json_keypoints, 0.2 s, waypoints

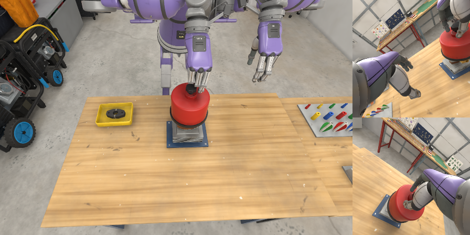R 557 26 275, 0 0 -100, 100 1 0, 20, tips 19 23 124, 15 72 125, 6 44 74, -10 40 66. L 492 214 272, 0 0 -100, -100 -1 0, 70, tips 15 -5 124, 24 -90 125, 6 -89 125, -10 -40 66. Base. Camera 939 -58 631, -59 2 -81, 3 100 1
{"right": {"points": [557.1, 26.8, 395.0, 537.0, 26.2, 275.0, 577.0, 26.5, 275.0], "thumb": [18.8, 22.7, 124.0], "index": [15.0, 71.8, 125.1], "middle": [6.4, 43.5, 73.9], "ring": [-9.8, 40.1, 65.9]}, "left": {"points": [492.0, 214.3, 392.2, 446.8, 213.9, 272.3, 536.5, 214.4, 272.1], "thumb": [15.1, -4.6, 124.3], "index": [24.0, -89.6, 125.3], "middle": [6.3, -89.1, 125.3], "ring": [-9.8, -40.3, 65.5]}, "base": [0.0, 0.0, 0.000]}

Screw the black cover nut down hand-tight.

{"right": {"points": [570.1, 1.9, 395.4, 550.0, -0.6, 275.3, 590.8, 4.2, 275.4], "thumb": [15.6, 21.5, 124.2], "index": [14.9, 71.1, 125.2], "middle": [6.4, 43.5, 74.0], "ring": [-9.8, 40.2, 65.5]}, "left": {"points": [491.7, 211.7, 392.6, 446.2, 211.9, 272.8, 536.1, 212.4, 272.4], "thumb": [15.2, -4.4, 124.2], "index": [24.0, -89.7, 125.3], "middle": [6.2, -88.9, 125.3], "ring": [-9.8, -40.3, 65.6]}, "base": [-0.1, 0.0, -0.001]}
